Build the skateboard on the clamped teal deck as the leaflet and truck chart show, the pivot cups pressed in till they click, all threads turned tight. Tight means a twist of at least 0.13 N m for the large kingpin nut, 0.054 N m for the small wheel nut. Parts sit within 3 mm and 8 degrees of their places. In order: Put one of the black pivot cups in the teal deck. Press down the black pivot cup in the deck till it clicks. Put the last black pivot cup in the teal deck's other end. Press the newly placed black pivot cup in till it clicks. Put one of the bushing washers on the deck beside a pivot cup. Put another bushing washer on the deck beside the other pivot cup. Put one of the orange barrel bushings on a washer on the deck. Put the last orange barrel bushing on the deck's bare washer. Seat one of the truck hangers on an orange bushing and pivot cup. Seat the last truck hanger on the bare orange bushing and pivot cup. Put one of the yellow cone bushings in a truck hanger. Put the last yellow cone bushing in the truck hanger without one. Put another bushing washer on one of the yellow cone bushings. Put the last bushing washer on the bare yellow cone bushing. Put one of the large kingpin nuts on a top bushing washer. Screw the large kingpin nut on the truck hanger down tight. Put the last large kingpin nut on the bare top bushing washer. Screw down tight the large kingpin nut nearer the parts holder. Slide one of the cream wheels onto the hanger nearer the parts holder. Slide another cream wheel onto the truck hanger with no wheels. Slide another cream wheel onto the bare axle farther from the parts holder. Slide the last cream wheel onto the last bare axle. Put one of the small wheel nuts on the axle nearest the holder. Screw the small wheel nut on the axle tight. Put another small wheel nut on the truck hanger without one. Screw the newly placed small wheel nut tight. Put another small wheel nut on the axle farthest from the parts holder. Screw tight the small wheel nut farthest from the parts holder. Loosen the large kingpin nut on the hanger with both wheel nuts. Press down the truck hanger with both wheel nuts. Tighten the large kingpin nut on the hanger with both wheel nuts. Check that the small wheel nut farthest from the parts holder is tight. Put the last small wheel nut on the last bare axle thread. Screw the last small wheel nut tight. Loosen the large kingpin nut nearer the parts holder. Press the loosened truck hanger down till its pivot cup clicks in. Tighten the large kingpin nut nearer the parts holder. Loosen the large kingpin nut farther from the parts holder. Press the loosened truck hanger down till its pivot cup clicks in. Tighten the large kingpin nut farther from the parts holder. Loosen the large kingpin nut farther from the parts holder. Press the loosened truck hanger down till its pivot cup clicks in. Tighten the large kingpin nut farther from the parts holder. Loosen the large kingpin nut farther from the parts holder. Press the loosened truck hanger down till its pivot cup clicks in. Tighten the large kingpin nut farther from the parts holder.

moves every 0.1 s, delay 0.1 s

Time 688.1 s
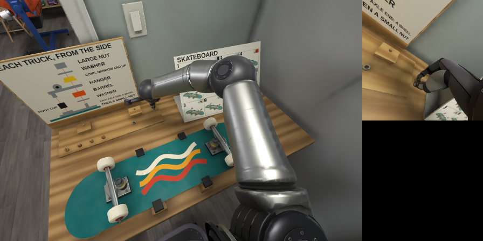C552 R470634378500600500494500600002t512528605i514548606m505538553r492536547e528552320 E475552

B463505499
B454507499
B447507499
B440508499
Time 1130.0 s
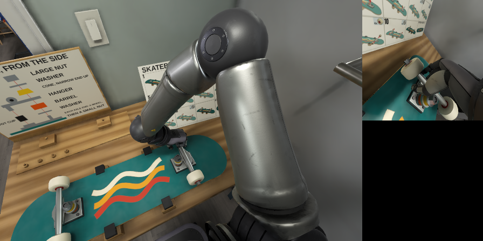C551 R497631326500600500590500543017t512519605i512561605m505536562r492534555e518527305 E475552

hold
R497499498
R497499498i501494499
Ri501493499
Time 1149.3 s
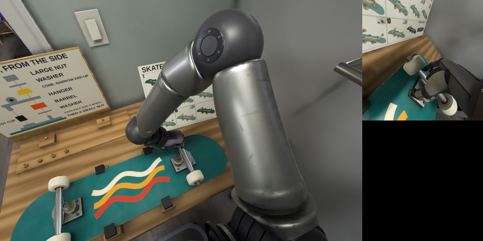C551 R494631325500600500590500543035t513507604i513573605m505536562r492534555e516527304 E475552

Ri500494500
hold
Ri500493499
hold
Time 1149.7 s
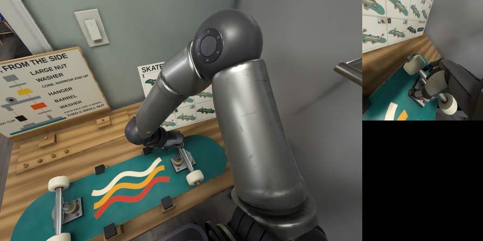C551 R494631325500600500590500543035t513507604i513573605m505536562r492534555e516527304 E475552

Ri500492500
Ri500492500
hold
hold
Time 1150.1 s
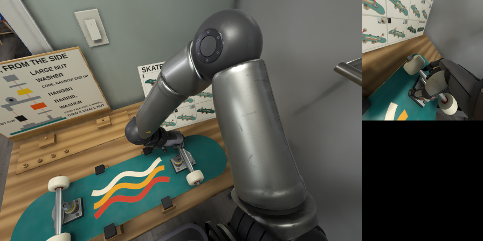C551 R494631324500600500590500543035t513507604i513573605m505536562r492534555e516527304 E475552

Ri500491500
hold
hold
Ri500491500
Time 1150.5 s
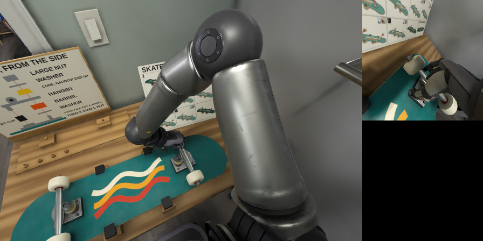C551 R494631325500600500590500543035t513507604i513573605m505536562r492534555e516527304 E475552

Ri500490500
hold
hold
hold
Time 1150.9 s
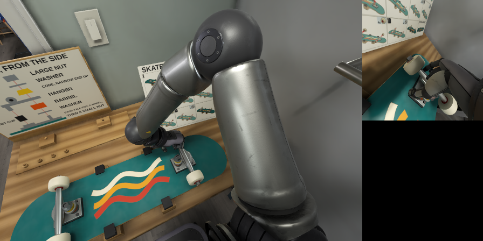C551 R494631325500600500590500543035t513507604i512573605m505536562r492534555e516527304 E475552

hold
hold
hold
Ri501490500
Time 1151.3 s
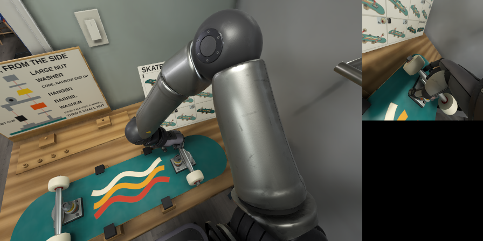C551 R494631325500600500590500543035t513507604i512572605m505536562r492534555e516527304 E475552

hold
Ri501489500
Ri500489500
hold
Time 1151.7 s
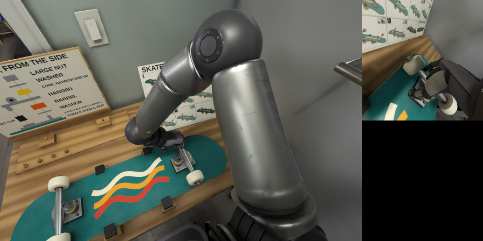C551 R494631325500600500590500543035t513507604i513572605m505536562r492534555e516527304 E475552

R496499498
R495499497
hold
hold
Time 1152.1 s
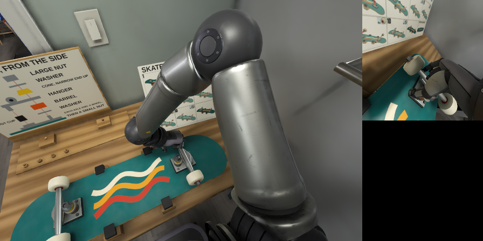C551 R494631325500600500590500543035t513507604i513572606m505536562r492534555e515528304 E475552

Ri500488499
hold
hold
Ri501487499
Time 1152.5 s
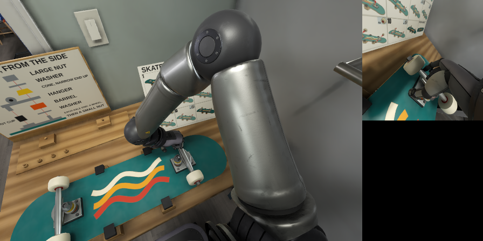C551 R494631324500600500590500543035t513507604i512573605m505536562r492534555e515528304 E475552

hold
R496499497
R495499497i501486499
R494499497i500486499
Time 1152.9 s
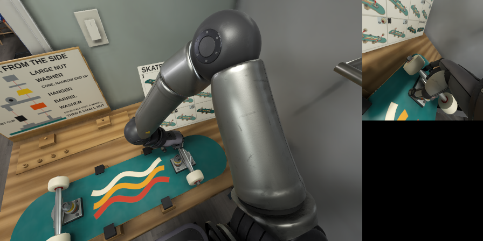C551 R494631324500600500590500543035t513507604i513573605m505536562r492534555e515528304 E475552

hold
hold
R497499496
hold
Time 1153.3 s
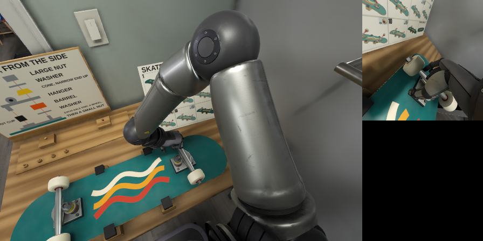C551 R493631324500600500590500543035t513507604i513572605m505536562r492534555e515528304 E475552

Ri500486499
R499499498t500493500i500493501
R504499500t500491500i500497501
R509498503i500499502
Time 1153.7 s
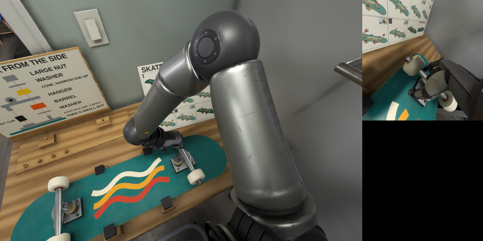C551 R493631324500600500590500543036t513506604i513572605m505536562r492534555e515528304 E475552

R514498506i500500501
R515499508i500504500
Ri500507499
R504499504i500508499
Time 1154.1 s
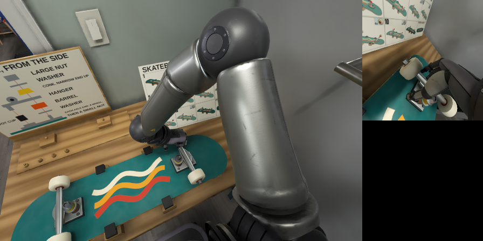C551 R497631327500600500590500543044t513498604i513572607m505536562r492534555e519527305 E475552

R498499505i500506499
R494499510
R492500514
R491500516e494505503
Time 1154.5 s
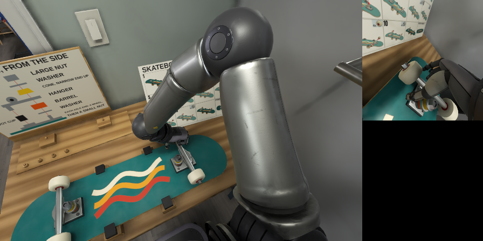C551 R498631329500600500590500543048t513498604i513580606m505536562r492534555e519527306 E475552

R492499515
R493499511
Rm500500501
R495501508
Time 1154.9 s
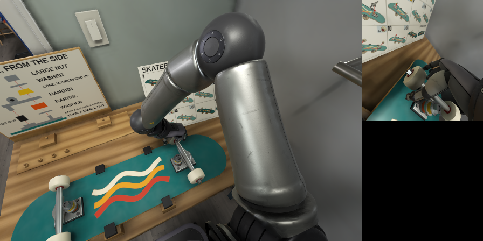C551 R495631334500600500590500543048t513498604i513581605m505537561r492534555e517529308 E475552

hold
hold
Rm500500503
R499502499
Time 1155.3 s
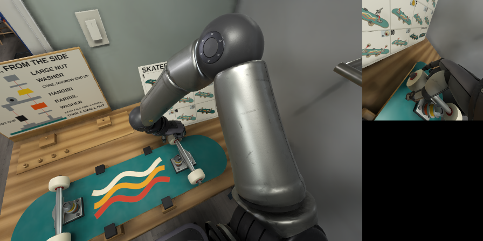C551 R495630335500600500590500543048t513498604i513581605m505536561r492534555e518529307 E475552

hold
R500501499
R502500499m500501503
R504499500
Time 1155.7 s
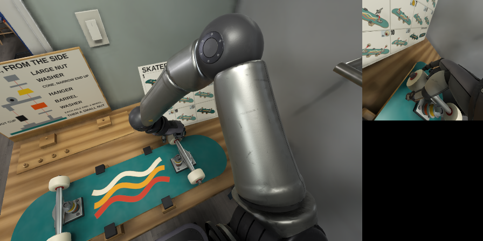C551 R495630335500600500590500543048t513498604i513581605m505536561r492534555e518529307 E475552

R506499500m500500503
R506500501
R505500501m500500502
R504500501
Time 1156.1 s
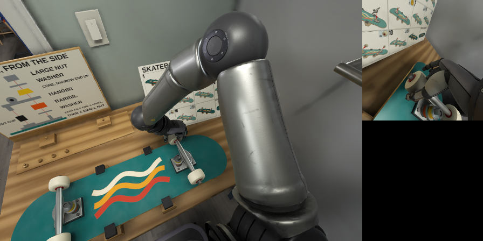C551 R496630335500600500590500543048t513498604i513581605m505536564r492534555e519529307 E475552

R503500501
Rm500500499
R502499500m500500498
hold
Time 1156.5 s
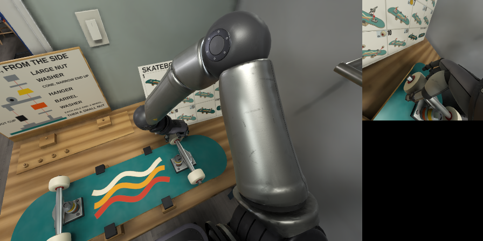C551 R498630336500600500590500543050t513497604i513581605m505537565r492534555e520529307 E475552

hold
Rt500503501
hold
Rt500504501
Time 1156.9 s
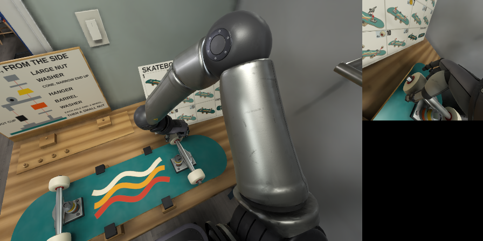C551 R498630336500600500590500543050t513496604i513581605m505537563r492534555e520529307 E475552

hold
Rt500505501
hold
hold
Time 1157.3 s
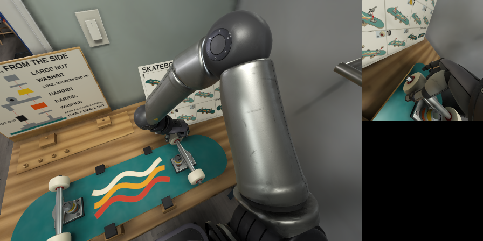C551 R498630336500600500590500543050t513496604i513581605m505537563r492534555e520529307 E475552

R501500500t499505500
R502500500
Rt500505500
Rt500506500
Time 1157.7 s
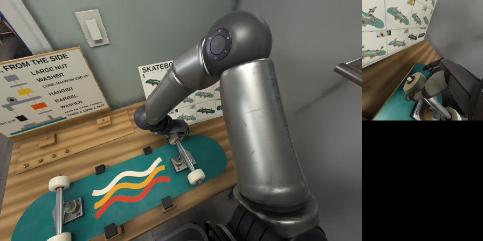C551 R498630336500600500590500543049t512497604i513581605m505537563r492534555e520529307 E475552

hold
R501499500t500507501
hold
hold
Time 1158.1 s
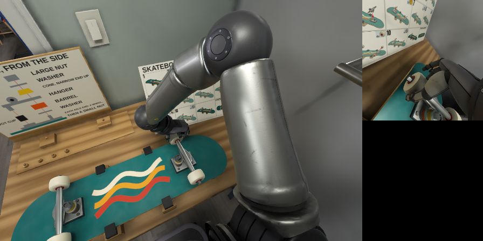C551 R498630336500600500590500543049t513497604i513581605m505537563r492534555e521529307 E475552

hold
R502500500t500507501
hold
Rt500508501
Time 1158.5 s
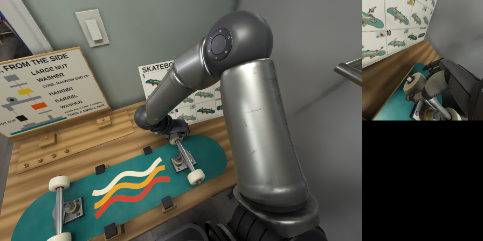C551 R498630336500600500590500543049t513497604i513581605m505537563r492534555e521529307 E475552

hold
hold
R502499500
Rt499509501
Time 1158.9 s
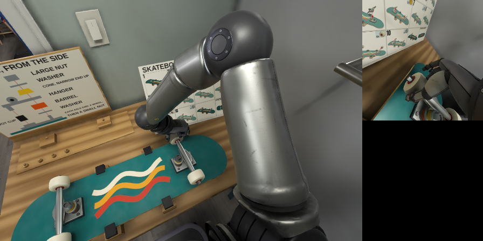C551 R498630336500600500590500543049t513497604i513581605m505537563r492534555e521529307 E475552

hold
hold
R502500500
Rt500510502
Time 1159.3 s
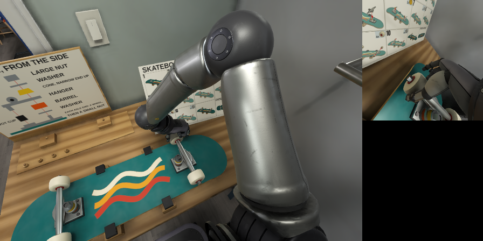C551 R498630336500600500590500543049t512497604i513581605m505537563r492534555e521528307 E475552

R503500500
hold
Rt500510501
hold
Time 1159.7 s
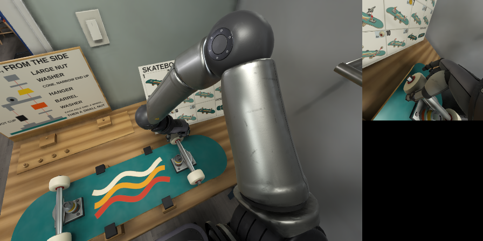C551 R499630336500600500590500543049t512497605i513581605m505537563r492534555e521528307 E475552

Rt500510501
Rt501510501
hold
hold
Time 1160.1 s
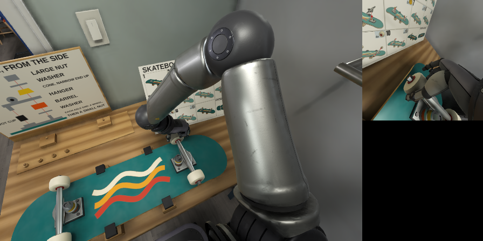C551 R499630336500600500590500543049t513497605i513581605m505537563r492534555e521528307 E475552

R496499498t501506501i500504500
R491499495t501505501
R491499495t502505501
Rt502503501
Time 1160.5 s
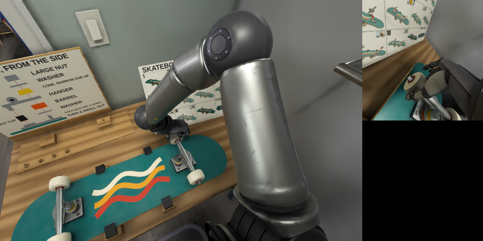C551 R497630336500600500590500543049t513499605i512584605m505537563r492534555e520529307 E475552

R497499498t500497500
Rt498493499
Rt498493499
hold
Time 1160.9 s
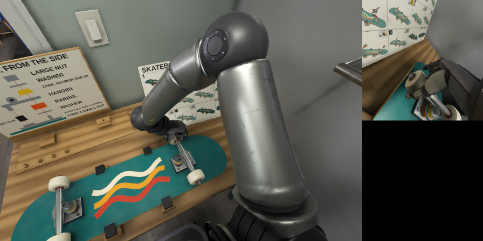C551 R496630335500600500590500543049t514499605i513585605m505537563r492534555e519529307 E475552

R498492499t499507499i500493500
R497480498t500511500i500489500
R496469498i500490500
R497463497t500510500i500490500
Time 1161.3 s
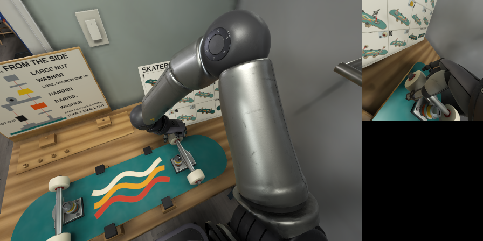C551 R496628335500600500590500543044t513501605i513578606m505537563r492534555e520528306 E475552

R502468496496502501500t500510500i500489500
R508479493488506502500t500510500i500490500
R515491489479510504500t500509500i500491500
R521500485471514505500t500506500
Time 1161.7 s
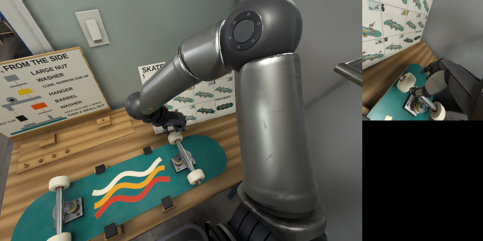C551 R496618334499600496591503541026t513513605i513565606m505537563r492534555e526523303 E475552

R525505482467516506500t500506499i501489498m500500499
R526506480464517507500t500501500i500498500
R526507479464517507500t500501500
R526508479463517507500
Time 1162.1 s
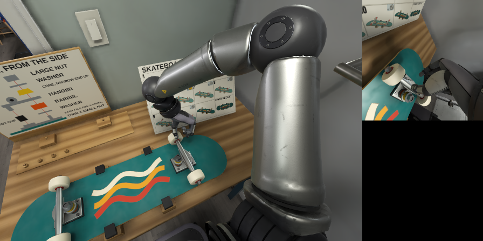C551 R503618327489592463596519521015t513519604i513556605m505537562r492534555e539528309 E475552

R527509479463517507500m500500501
R528509478463517507500
R527509478464518507500
R527509477464518507500e527533507
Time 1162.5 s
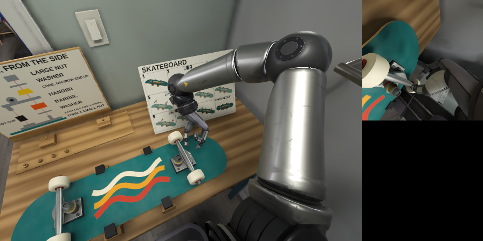C551 R512620319472568432595530491017t513519605i513559606m505537562r492534555e550539314 E475552

R524511479468516506500
R519515483475512505500
R512524488483508504500
R506537493490504502500
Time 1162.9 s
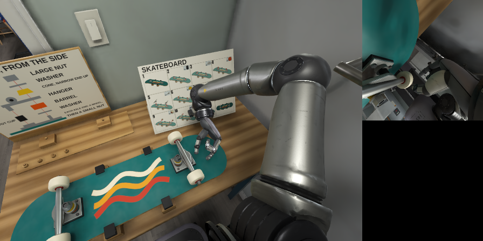C551 R519623312454536419588527462017t513519605i513559606m505537563r492534555e558549316 E475552

R502538496
R500526498
R500512499
hold
